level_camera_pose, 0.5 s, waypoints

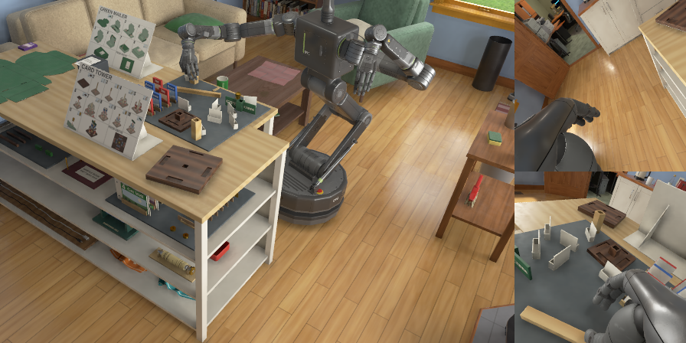R -236 1069 2177, 31 95 -6, -19 0 -98, 34, tips 15 22 124, 24 71 125, 6 71 125, -10 41 66, -21 39 60. L 491 889 1808, 0 100 0, 32 0 95, 96, tips 15 12 123, 21 -106 124, 4 -106 125, -13 -107 122, -28 -104 102. Base. Camera 1183, 4 60 80, 100 -7 0
R441767794531595494481500402034t500500500i500500500m500500500r500500500l500500500 L623722702500600500532500595096t500500500i500500500m500500500r500500500l500500500 B500500500

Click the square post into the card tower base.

R439781796531595494481500402035l501500500
